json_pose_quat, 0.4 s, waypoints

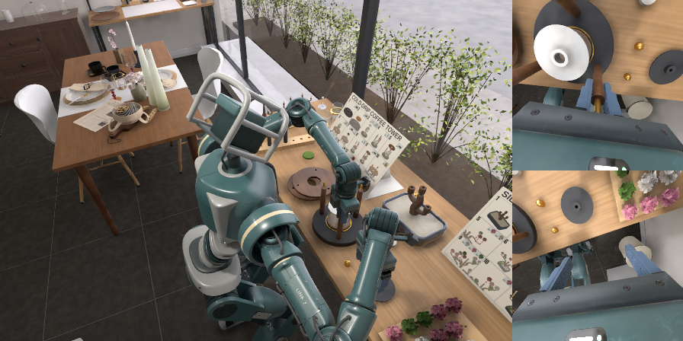R 268 -370 216, 0 0 -100, -12 -99 0, 97. L 351 -120 138, 0 0 -100, -12 -99 0, 19. Base. Camera -167 -745 1053, 25 71 -66, 92 -38 -7
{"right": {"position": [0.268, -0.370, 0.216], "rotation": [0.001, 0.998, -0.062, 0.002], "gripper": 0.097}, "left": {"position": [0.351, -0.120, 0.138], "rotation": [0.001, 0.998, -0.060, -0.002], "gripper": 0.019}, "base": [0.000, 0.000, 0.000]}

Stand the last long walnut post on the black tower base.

{"left": {"gripper": 0.032}}
